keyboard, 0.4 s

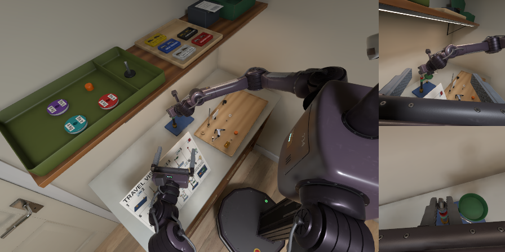R -142 795 694, -47 67 58, 78 0 63, 17. L -72 567 295, 12 8 99, 99 -3 -12, 110. Base. Camera 988, -4 81 58, 100 5 0

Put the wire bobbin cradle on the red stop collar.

R> f20 z25
